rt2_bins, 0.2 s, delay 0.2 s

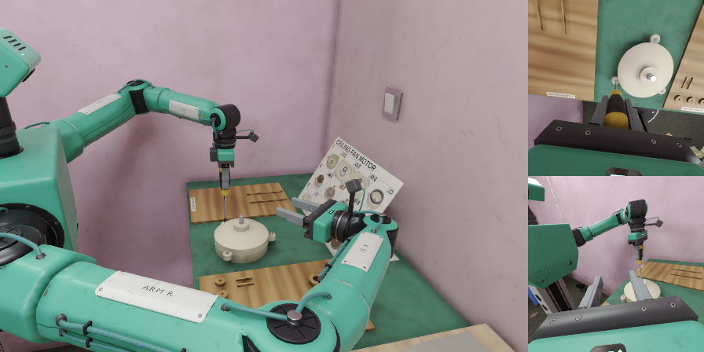R 590 -162 262, -42 91 -3, 91 42 1, 50. L 561 168 192, -2 1 -100, -29 -96 -1, 29. Base. Camera 207 -744 651, 43 80 -41, 88 -47 2

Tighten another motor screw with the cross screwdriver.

0 128 128 128 128 128 128 138 128 129 128 128 127 202 211 128 128 128
